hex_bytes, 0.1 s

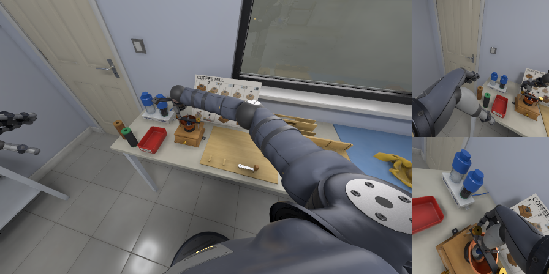R -156 512 614, 0 100 0, -26 0 96, 10, tips 13 30 124, 18 64 126, 7 45 70, -10 42 61, -21 41 56. L -470 271 251, 53 65 54, 50 28 -82, 96, tips 15 12 123, 21 -106 124, 4 -106 125, -13 -107 122, -28 -104 102. Base. Head -24 49. Camera 672, 0 75 66, 100 0 0

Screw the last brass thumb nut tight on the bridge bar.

800800800800800800FFF7F076D8297E688E824800800800800800800800800800800800800800800800000800800800800800800800800800800800800800800800800800800800800
